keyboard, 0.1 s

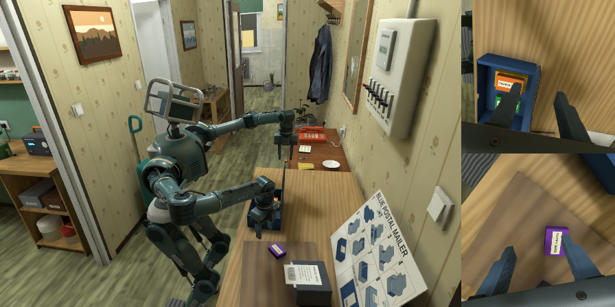R 84 734 790, -1 100 1, 70 0 71, 60. L 234 621 1181, -2 100 -10, 97 0 -24, 44. Base. Camera 856, -3 44 90, 100 7 0

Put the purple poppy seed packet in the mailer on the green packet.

R> d21 s11 e2
